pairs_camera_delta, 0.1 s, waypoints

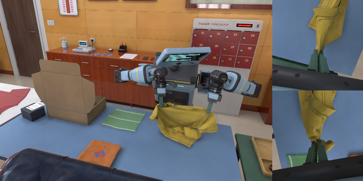R 160 93 1222, 4 96 27, -9 27 -96, 5. L 419 122 1120, -17 94 28, 35 -21 91, 3. Base. Camera 1536, 1 -91 -41

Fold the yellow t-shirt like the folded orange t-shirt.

R: position x=-16 y=-17 z=-35 rotation rx=-4.1 ry=+2.6 rz=+0.8 grip=+2 | L: position x=-13 y=-16 z=-33 rotation rx=-3.4 ry=-1.3 rz=+2.2 grip=-3 | base forward=+0 left=-1 turn_left=+0.0
